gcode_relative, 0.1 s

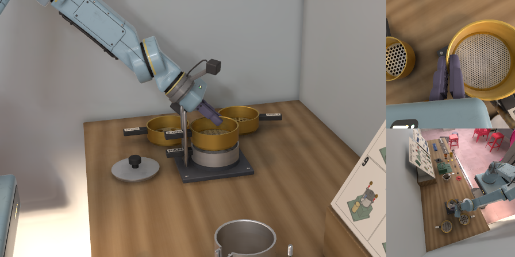R 605 245 84, 70 -25 -67, -33 -94 1, 5. Camera 350 -822 552, 17 90 -41, 98 -20 -3

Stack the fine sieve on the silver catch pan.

G91 G1 X-0.2 Y0.4 Z-2.6 A0.0 B0.0 C0.0 S0.0
